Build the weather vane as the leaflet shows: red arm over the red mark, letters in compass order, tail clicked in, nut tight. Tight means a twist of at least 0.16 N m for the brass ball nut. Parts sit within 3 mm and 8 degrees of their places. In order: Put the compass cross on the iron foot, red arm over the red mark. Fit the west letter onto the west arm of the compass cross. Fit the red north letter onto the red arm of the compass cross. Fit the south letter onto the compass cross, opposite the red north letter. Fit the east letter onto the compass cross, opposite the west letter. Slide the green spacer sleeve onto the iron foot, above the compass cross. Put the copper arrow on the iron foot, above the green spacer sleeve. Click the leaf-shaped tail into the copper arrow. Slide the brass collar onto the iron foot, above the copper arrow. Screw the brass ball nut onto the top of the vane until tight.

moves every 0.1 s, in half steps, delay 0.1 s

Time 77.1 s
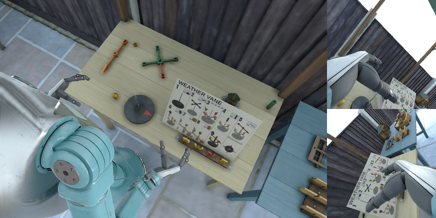C569 R511747302518505598592536481096t515488623i521606624m504606625e460679226 L415730357598504479479513403096t515512623i521394624m504394625e322687311

hold
R501500504500498500500
R501502524496492499500
R504504554489484494500e504514518
R506506585481474490500e505522532
R509506607472466485500e513526540
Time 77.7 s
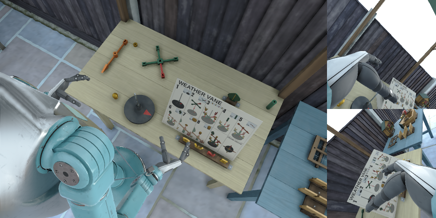C569 R511748309510510599594532487096t515488623i521606624m504606625e461681227 L415730357598504479479514403096t515512623i521394624m504394625e322687311

R514506614465462479500e518526547
R525506609458462474500e520528553
R537504594455468473500
R543500577455476471500
R545498556458482474500
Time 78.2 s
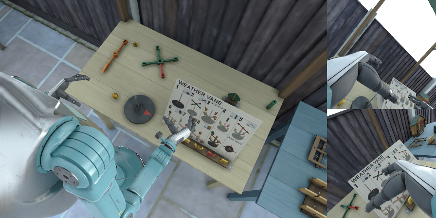C569 R517750336486544589599511510096t515488623i521606624m504606625e466688240 L415730357598504479479513403096t515512623i521394624m504394625e322687311

R541496536465488479500
R531496520476494485500
R516498509488498492500e508502510
Re508500500
hold
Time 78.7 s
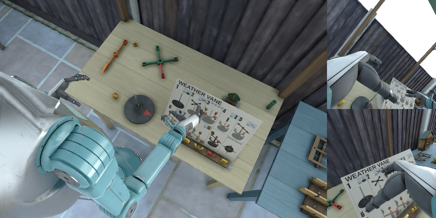C569 R524750343488565575599500516096t515488623i521606624m504606625e468691249 L415730357598504479479513403096t515512623i521394624m504394625e322687311

hold
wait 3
Re497506497 Le495504497
R500498500e497512495 L500498500e491508496
Re496516493 Le487512497
Re498518490 Le487514495
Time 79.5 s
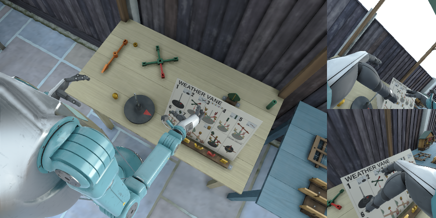C569 R524750343487564576599500516096t515488623i521606624m504606625e468692248 L415730357598504479479513403096t515512623i521394624m504394625e322688311

Re498522490 Le485516495
Re496524491 Le485518495
Re496528489 Le482520494
Re497530488 Le482524494
Re497534488 Le480526494
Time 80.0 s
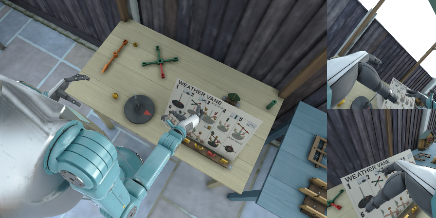C569 R524750343488564576599500516096t515488623i521606624m504606625e467698246 L415730357598504479479513403096t515512623i521394624m504394625e318692310

Re497536488 Le480526494
Re499538488 Le481528496
Re500538490 Le481528496
Re500538490 Le481528498
Re502538491 Le481528498
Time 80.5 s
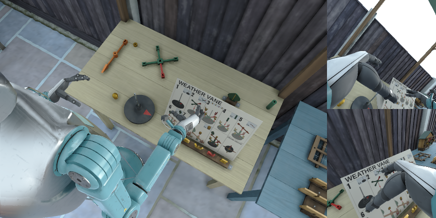C569 R524750343488564575599500516096t515488623i521606624m504606625e467707243 L415730357598504479479513403096t515512623i521394624m504394625e312699308

Re502538491 Le483530497
Re503538493 Le483530497
Re505538493 Le484530499
Re505540495 Le485530499
Re505540495 Le486530501
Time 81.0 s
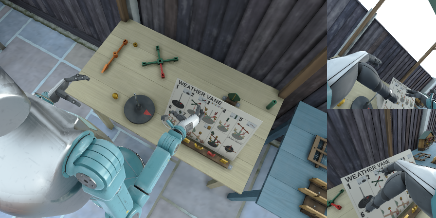C569 R524750343488564575599500516096t515488623i521606624m504606625e468717241 L415730357598504479479513403096t515512623i521394624m504394625e308707308

Re507540496 Le486530501
Re509540496 Le486530501
Re510540498 Le488532503
Re510540498 Le488532503
Re510540500 Le488532503
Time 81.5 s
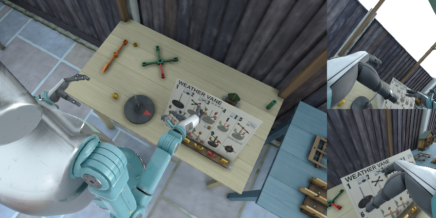C569 R524750343488564575599500516096t515488623i521606624m504606625e469728240 L415730357598504479479513403096t515512623i521394624m504394625e304715309

Re512540499 Le489532504
Re513536501 L500500500e491528504
Re510528500 Le493522504
R500502500e506522501 Le495518503
Re506518501 L500502500e497514503
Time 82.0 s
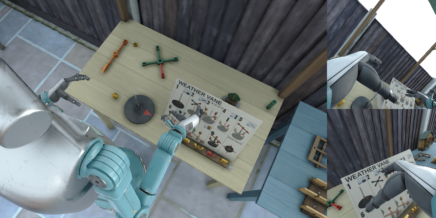C569 R524750343488564576599500516096t515488623i521606624m504606625e472738240 L415730357598504479479513403096t515512623i521394624m504394625e301722310

Le498512500
hold
hold
hold
hold
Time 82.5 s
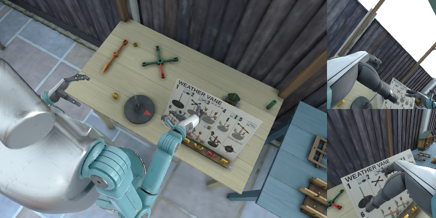C569 R524750343487564576599500516096t515488623i521606624m504606625e473740240 L415730357598504479479513403096t515512623i521394624m504394625e301724310

hold
B501500498
B504503490
B511506475
B518510460
B523513447
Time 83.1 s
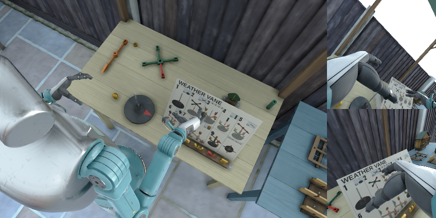C569 R526750340491564576599500511096t515488623i521606624m504606625e471740240 L418730360597504475474514404096t515512623i521394624m504394625e301725316

B527515438
B530515432
B531516430
B529515432
B527514438
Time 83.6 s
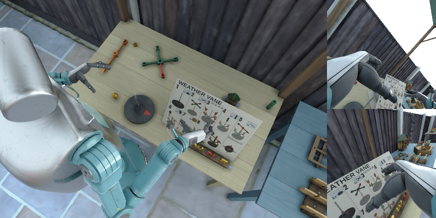C569 R535750327510564576599500487096t515488623i521606624m504606625e458740243 L435730373587504452452513413096t515512623i521394624m504394625e310725356

B523512448
B517510460
B510506475
B504502490
hold
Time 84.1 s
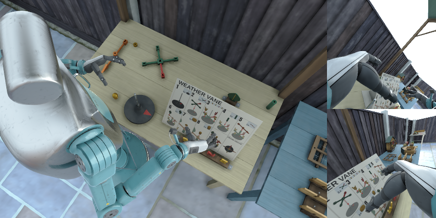C569 R539750318522564573596500471096t515488623i521606624m504606625e448740247 L447730379579504439439513422096t515512623i521394624m504394625e323725385

hold
hold
hold
L512518520504500507500t500498501i500502501m500503500
L526536537508502517500t500492501i500508501m500508500
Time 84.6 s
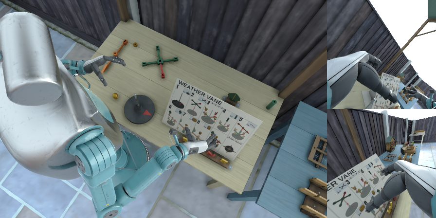C569 R539750318522564573596500472096t515488623i521606624m504606625e448740247 L447730379579504439439513422096t515512623i521394624m504394625e323725385

L540552555513502522500t500489501i500511501m500512500
L549562565516502527500t500488500i500513500m500512500
L552566571517502529500t500497500i500501500m500501500
L552566573517502529500t500489501i500506501m500504500
L552564573518502529500t500496500i500502500
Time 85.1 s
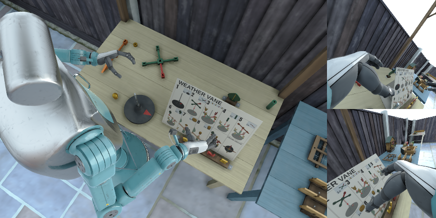C569 R539750318522564573596500472096t515488623i521606624m504606625e448740247 L458746394574529439435509425079t515500624i521406626m504405625e334726406

L552564573518504529500m500505500
L552562573520502528500i500501499m500504500
L555562574520502526500t500491500i500505500m500504500
L554562572520502526500t501479499i500512500m500507499
L555562574522502526500t500501500i501500500m499500500
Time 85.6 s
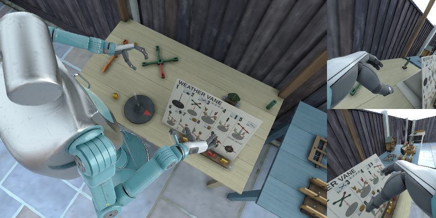C569 R539750318522564573596500471096t515488623i521606624m504606625e448740247 L471764414562556444431504428063t516490625i521413626m504412625e353721427

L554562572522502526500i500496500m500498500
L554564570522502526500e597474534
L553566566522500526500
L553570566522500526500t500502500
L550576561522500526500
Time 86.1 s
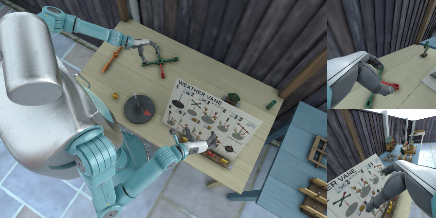C569 R539750318522564573596500471096t515488623i521606624m504606625e448740247 L485783433545578456430501429067t515494624i521412626m504412625e377716437

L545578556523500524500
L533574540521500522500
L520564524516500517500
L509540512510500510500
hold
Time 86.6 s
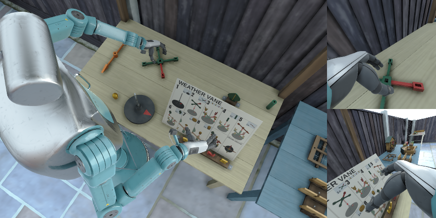C569 R539750318522564573596500471096t515488623i521606624m504606625e448740247 L493801444529591470429500430068t515495625i521412626m504412625e402715432

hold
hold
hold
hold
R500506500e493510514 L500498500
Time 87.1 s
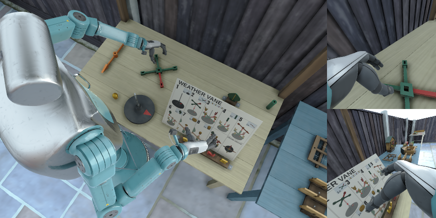C569 R539750318522564573596500472096t515488623i521606624m504606625e448740247 L493802444529591471429500430068t515495625i521412626m504412625e404716431

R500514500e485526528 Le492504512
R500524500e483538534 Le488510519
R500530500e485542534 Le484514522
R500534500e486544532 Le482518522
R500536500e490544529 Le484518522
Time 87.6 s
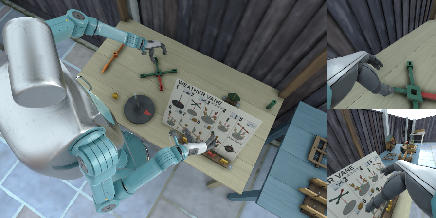C569 R539756317522564573596500472096t515488623i521606624m504606625e445747253 L493802444529591471429500430068t515495625i521412626m504412625e402718434

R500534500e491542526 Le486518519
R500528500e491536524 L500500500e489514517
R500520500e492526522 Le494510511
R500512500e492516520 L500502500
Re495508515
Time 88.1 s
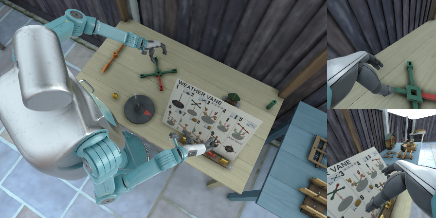C569 R539763317522564573596500472096t515488623i521606624m504606625e442757260 L493802444529591471429500430068t515495625i521412626m504412625e399722439

hold
hold
L497498484
L495494466
L493494448
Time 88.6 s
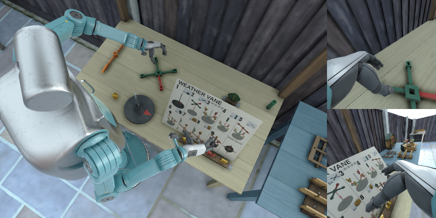C569 R539763318522564573596500472096t515488623i521606624m504606625e441758262 L493802442529591471429500430068t515495625i521412626m504412625e398723439

L492494442
L491502449502498500500
L494508464
L498508480500500500500
hold
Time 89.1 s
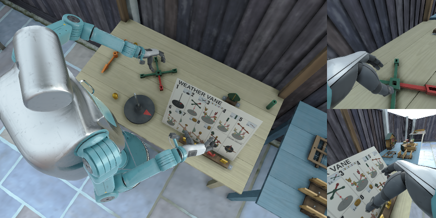C569 R539763318522564573596500472096t515488623i521606624m504606625e441758262 L491802430529591472430501429068t515495625i521412626m504412625e394728437

hold
hold
L499512486t500498500i500502500m500503500
L496524474t500495500i500504500m500505500
L496530474m500505500
L499528484t500496500i500504500m500505500
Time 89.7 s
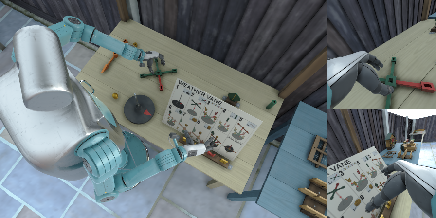C569 R539763318522564573596500472096t515488623i521606624m504606625e441758262 L491805427529591472429500429064t515493625i521414626m504414625e394730435

L500528492t500496500i500504500m500505500
L500524498t500496500i500504500m500505500
L498514500t500496500i500505500m500505500
Lt500496500i500505500m500505500
L500500500t500496500i500505500m500505500
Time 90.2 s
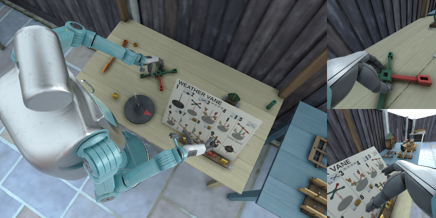C569 R539763318522564573596500472096t515488623i521606624m504606625e441758262 L490811425529591472429500429051t516487625i521420626m504422625e395734432

Lt500496500i500506500m500505500
Lt499496500i500506500m500505500
Lt499496500i500506500m500505500
Lt499500500i500501500m500505500
Lt500501500m500505500
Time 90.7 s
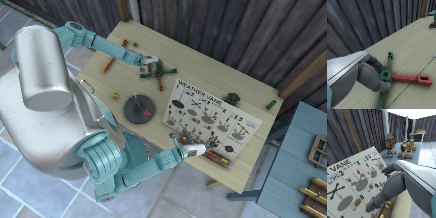C569 R539763318522564573596500472096t515488623i521606624m504606625e441758262 L490811425529591472429501429038t515482625i521428626m504430625e395734432

Lm500505500
Lt501492499i500507499m500501499
Lt501486498i500510498m500502499
Li500509498
Lt501486497i500509498m500504498
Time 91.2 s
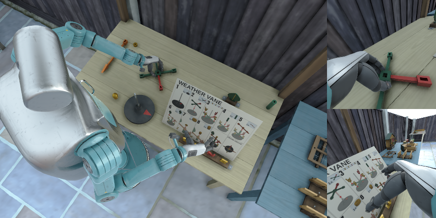C569 R539763318522564573596500472096t515488623i521606624m504606625e441758262 L490811425529591472429500429033t515480624i521431625m504433625e395734432

R498500502500498500500 L500492500t501483496i499511497m500506498
R497500505500496500500e506496482 L500478500t501483496e501482514
R493500508500492500500e510492471 L502464502500498500500t501482496i499513497m500507498e498476519
R492502510500490500500e513490466 L504452501498494500500
R490502512500488500500e517490464 L512438497498490500500t501480495i500515496m500508497
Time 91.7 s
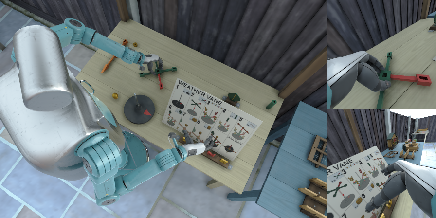C569 R538763319519564574597500475096t515488623i521606624m504606625e442757259 L490806425529591472430500428031t515479624i521432625m504433625e395731434

R489502515500486500500e518488461 L523422493498484500500t502477494i500516495m501509497
R489502515500484500500e519488465 L534410485498480500500t502474493i499517495
R491502514500486500500e517490474 L535406474498478500500
R492502512500488500500 L530414469500478500500
R494502510500490500500 L520432469500482502500
